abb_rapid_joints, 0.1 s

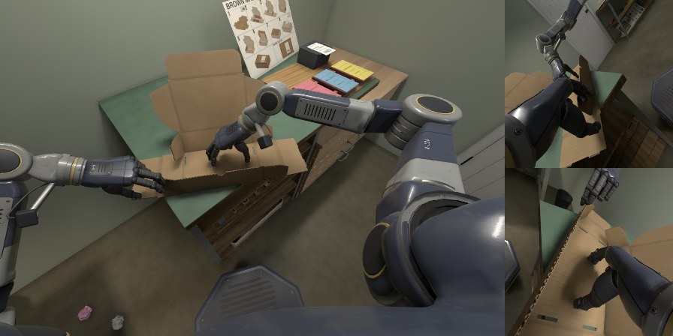R joints 39 85 -91 93 104 -55 -33, 466 -41 836, 2 2 -100, 17 99 2, 88, tips 15 -5 124, 24 99 125, 6 98 125, -10 41 66, -21 39 59. L joints 68 55 -65 99 106 -93 -66, 398 188 862, 7 -30 -95, 6 95 -29, 53, tips 15 -13 124, 24 -81 125, 7 -80 125, -10 -40 66, -21 -39 60. Torso joints 446. Base. Head -14 54. Camera 99 -18 1298, 56 -14 -81, -25 -97 0
T_ROB_R: MoveAbsJ [39.0,85.4,-91.0,93.1,104.2,-55.5,-32.6], vmax, fine, tool0;
T_ROB_R: g_MoveTo 88.5;
T_ROB_R: Set_thumb [14.8,-5.0,123.7];
T_ROB_R: Set_index [23.9,98.8,125.4];
T_ROB_R: Set_middle [6.3,98.1,125.1];
T_ROB_R: Set_ring [-9.7,40.6,65.7];
T_ROB_R: Set_little [-21.1,39.1,59.2];
T_ROB_L: MoveAbsJ [67.9,54.6,-64.5,98.9,106.2,-93.3,-66.1], vmax, fine, tool0;
T_ROB_L: g_MoveTo 53.1;
T_ROB_L: Set_thumb [15.2,-12.6,124.0];
T_ROB_L: Set_index [23.7,-81.1,125.2];
T_ROB_L: Set_middle [6.8,-80.2,125.3];
T_ROB_L: Set_ring [-9.7,-40.2,66.0];
T_ROB_L: Set_little [-21.4,-39.3,59.8];
Set_torso [446.3];
Set_base [0.0,0.0,0.0];
Set_head [-14.4,54.4];

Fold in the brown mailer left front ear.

T_ROB_R: MoveAbsJ [38.2,84.5,-92.5,92.0,103.5,-55.5,-32.9], vmax, fine, tool0;
T_ROB_R: g_MoveTo 89.1;
T_ROB_R: Set_thumb [16.3,-0.4,124.9];
T_ROB_R: Set_index [23.4,98.3,126.0];
T_ROB_R: Set_middle [5.9,108.9,125.6];
T_ROB_R: Set_ring [-9.7,40.6,65.8];
T_ROB_R: Set_little [-20.9,39.1,59.3];
T_ROB_L: MoveAbsJ [58.5,59.3,-64.9,94.0,104.3,-90.2,-62.2], vmax, fine, tool0;
T_ROB_L: g_MoveTo 53.7;
T_ROB_L: Set_index [23.7,-81.3,125.2];
T_ROB_L: Set_middle [6.5,-81.7,125.4];
T_ROB_L: Set_ring [-9.8,-40.3,66.4];
T_ROB_L: Set_little [-21.3,-39.2,59.9];
Set_base [-0.1,-0.1,0.0];
Set_head [-14.2,54.4];
